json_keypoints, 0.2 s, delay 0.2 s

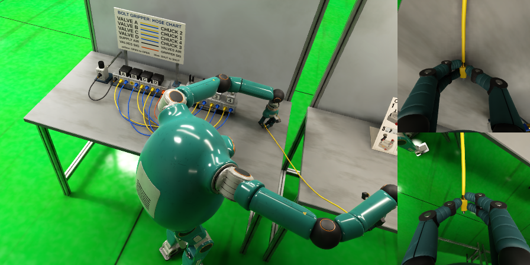R 432 -566 180, 0 0 -100, 93 -36 0, 5, tips 0 -12 144, 12 9 146, -12 12 146. L 599 147 22, 2 7 -100, -99 15 -1, 5, tips 0 11 145, 12 -11 146, -12 -13 147. Base. Camera -499 -676 1293, 42 55 -73, 84 -53 8
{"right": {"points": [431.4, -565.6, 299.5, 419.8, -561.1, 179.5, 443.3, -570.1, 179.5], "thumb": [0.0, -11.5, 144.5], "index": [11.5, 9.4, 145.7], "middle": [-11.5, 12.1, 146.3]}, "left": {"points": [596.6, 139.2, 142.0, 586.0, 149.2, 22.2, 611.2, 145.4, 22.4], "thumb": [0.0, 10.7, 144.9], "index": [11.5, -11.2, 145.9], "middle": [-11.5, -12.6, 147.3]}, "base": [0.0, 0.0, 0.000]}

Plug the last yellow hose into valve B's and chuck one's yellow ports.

{"right": {"points": [428.8, -514.2, 340.0, 423.5, -520.6, 219.9, 443.3, -523.0, 220.8], "thumb": [0.0, 7.2, 135.1], "index": [11.5, -4.9, 139.2], "middle": [-11.5, -3.9, 139.4]}, "left": {"points": [585.7, 138.8, 183.4, 586.5, 153.1, 63.8, 605.3, 146.5, 64.8], "thumb": [0.0, -10.2, 134.4], "index": [11.5, 3.7, 139.2], "middle": [-11.5, 6.9, 139.0]}}
